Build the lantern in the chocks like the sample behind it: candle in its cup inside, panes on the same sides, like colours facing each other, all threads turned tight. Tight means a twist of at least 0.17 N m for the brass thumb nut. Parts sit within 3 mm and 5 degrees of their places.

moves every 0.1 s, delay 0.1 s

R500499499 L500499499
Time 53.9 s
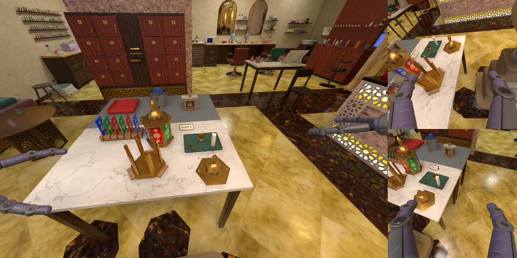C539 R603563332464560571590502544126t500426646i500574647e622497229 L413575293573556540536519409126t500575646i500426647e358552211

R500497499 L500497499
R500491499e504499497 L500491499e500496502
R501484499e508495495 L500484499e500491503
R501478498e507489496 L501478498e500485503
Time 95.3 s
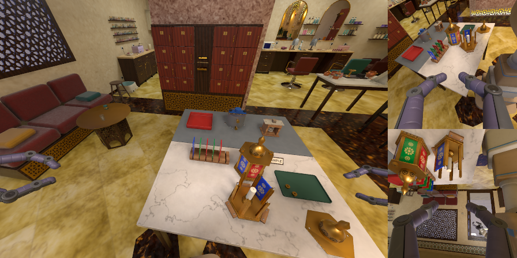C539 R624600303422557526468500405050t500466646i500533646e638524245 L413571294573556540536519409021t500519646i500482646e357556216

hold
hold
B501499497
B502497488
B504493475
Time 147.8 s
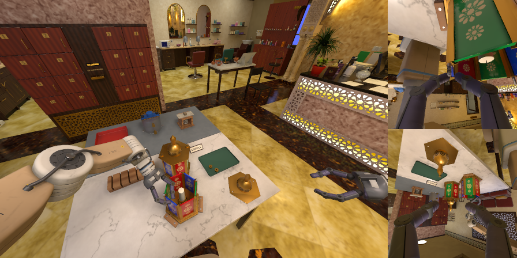C539 R610619315426557535457500410048t500467646i500532647e639536250 L472647312558569457558503582013t500515645i500485646e424564290

R466545528500509499500 L457463483499485497500
R467544527500509499500 L448464480499482496500
R467546528501510499500 L443463477499480496500
R469545528501510499500 L444464477499479496500
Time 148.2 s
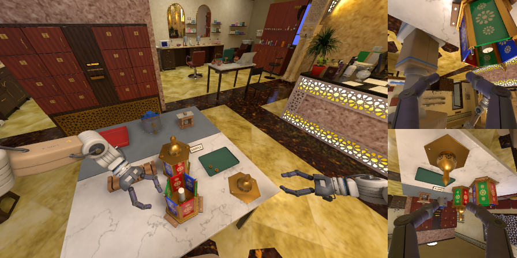C539 R596640328431557544446499416049t500467646i500533647e638553259 L456632306568567470539501592048t500533646i500468647e389557279

R472541525500508499500 L445465477499479495500
R476536522500507499500 L445465477499479495500
R484528515500506499500 L446465477499480495500
R490521508 L446465478499480495500
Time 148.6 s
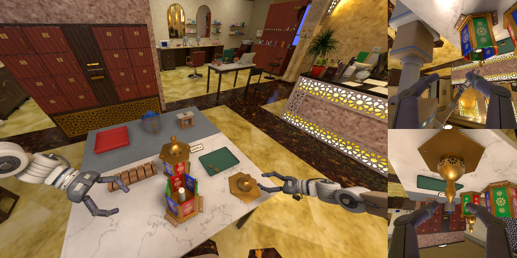C539 R584658340436557552437500422049t500467646i500533647e631572268 L433617297578563494508500600049t500533646i500468647e363553249

R495514503500502499500 L451468480499481496500
R498509501 L458473482500484497500
R500504501 L471481487500489497500
L482487492500493498500
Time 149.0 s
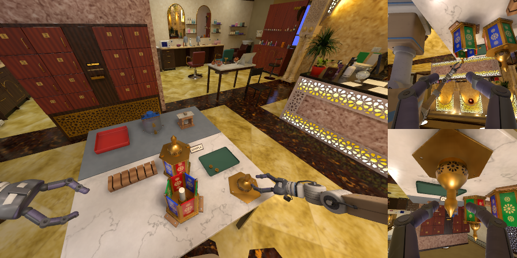C539 R581666343438557554434500425049t500467646i500533647e627579270 L412603290579559517479500598049t500533646i500468647e357547222

R500499500 L492493497500497499500
hold
L500499499
hold
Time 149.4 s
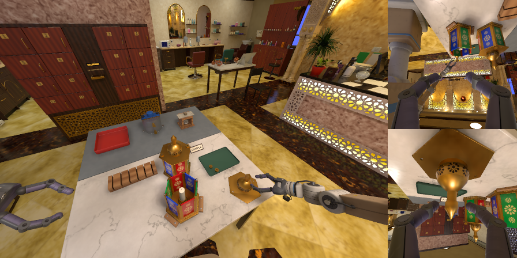C539 R581666343439558554434500425049t500467646i500533647e626579271 L407600288579557522473500596049t500533646i500468647e357546216

hold
hold
R501499499 L501499499
L502499499
R501498499
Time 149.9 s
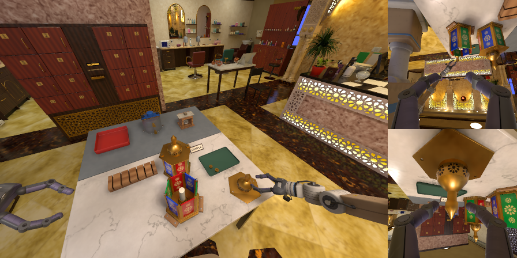C539 R582667343439558554434500425049t500467646i500533647e626579270 L407600288579557522473500596049t500533646i500468647e357546216

hold
hold
hold
R495503504t500503500i500496499
R490507508t500511498i500483496
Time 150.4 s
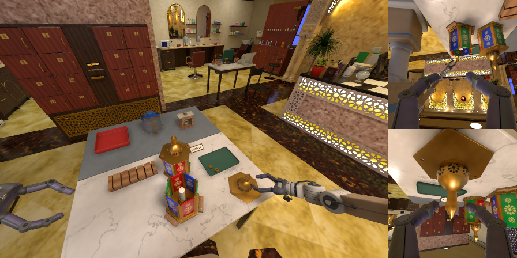C539 R582666343439558554434500425049t500467646i500533647e626579270 L407600288579557522473500596049t500533646i500468647e357546216

R487510511t500504499i500494499
R487511511t500513497i500482495
R489509508t500497501i500506502
R493505505i500507502
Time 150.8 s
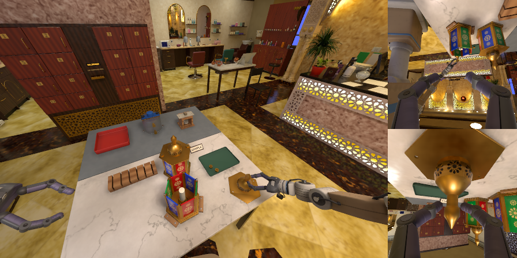C539 R577671348438557554434500425029t500476644i500521644e621584274 L407600288579557522473500596049t500533646i500468647e357546216

R497502502t500493502
hold
hold
hold
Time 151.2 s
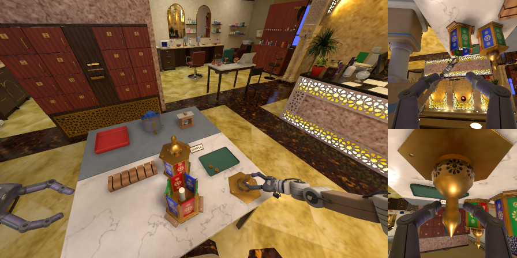C539 R575673349439558554434500425039t500472646i500528646e619586275 L407600288579557522473500596049t500533646i500468647e357546216

R500498499500500501500t500505500i500496500
R501498499
R501499499t500505500i500496500
Rt500505500i500496500
Rt500505500i500496500
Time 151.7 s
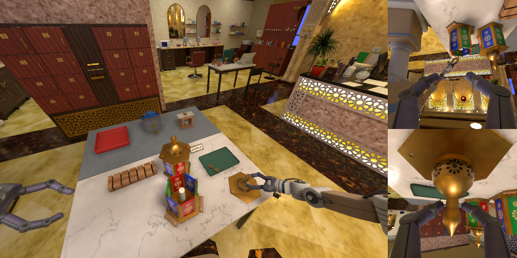C539 R575673349438557554434500425031t500476646i500524646e619586275 L407600288579557522473500596049t500533646i500468647e357546216

Rt500505500i500496500
Rt500505500i500496500
Rt500499500i500496500
Rt500499500i500496501
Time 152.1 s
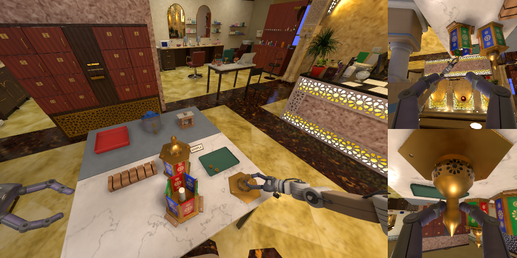C539 R575673349438557554434500425021t500481646i500520646e619586275 L407600288579557522473500596049t500533646i500468647e357546216

R500498499t500506498i500493498
R500495499t500518493i500481491
R500491500t500526488i500469483
R500482500t500527487i500466481
R499472499i500465480
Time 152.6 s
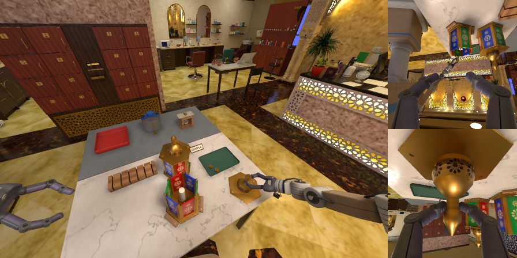C539 R575672349438558554434499425018t500483646i500518646e620585275 L407600288579557522473500596049t500533646i500468647e357546215

R493460497
R484452495
R470453491e515473498
R458456488e508481501
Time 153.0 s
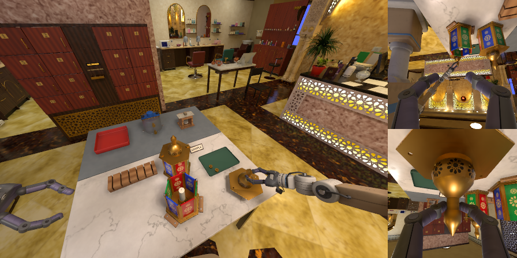C539 R571656348439558554434500425017t500484646i500518646e628574272 L407600288579557522473500596049t500533646i500468647e357546215

R452455486e504487502
R452456486e501491504
R453458487e498496507
R452457487e494498513
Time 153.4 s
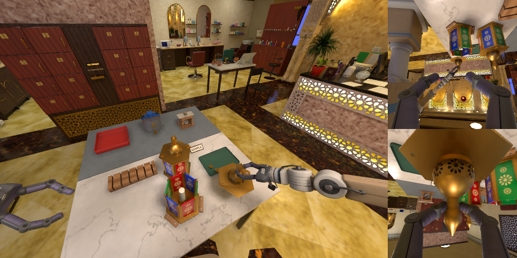C539 R552639343439558554434500425017t500484646i500518646e631568273 L407600288579557522473500596049t500533646i500468647e357546215

R451459485
R450464485500498501500
R446476485
R442487484
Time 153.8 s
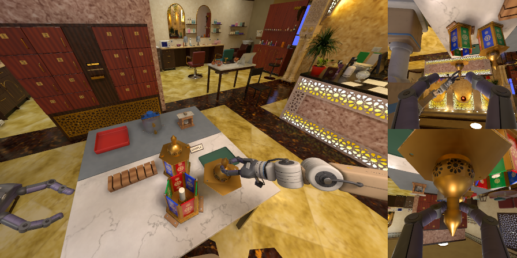C539 R530622337438557554434500425017t500484646i500518646e626568280 L407600288579557522473500596049t500533646i500468647e357546215

R440493483
R441496483e450523530
R445497484e449519526
R452497485501499500500e453516519
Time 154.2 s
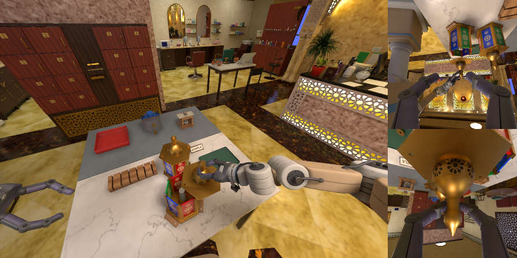C539 R504619330438557553435499424017t500484646i500518646e608579293 L407600288579557522473500596049t500533646i500468647e357546215

R464500488e463513511
R476502491e474509506
R487503494
R493503496
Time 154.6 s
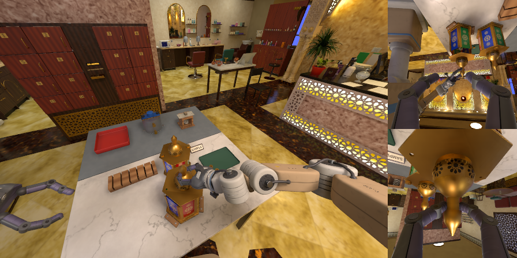C539 R488620326437557553435500424017t500484646i500518646e592585299 L407600288579557522473500596049t500533646i500468647e358546215

R498501498
hold
hold
hold
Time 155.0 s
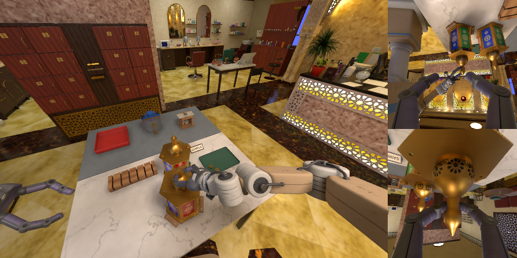C539 R485621325437557553435500424017t500484646i500518646e589586299 L407600288579557522473500596049t500533646i500468647e357546215

hold
hold
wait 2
R503501498499499501500
R504505499499498501500
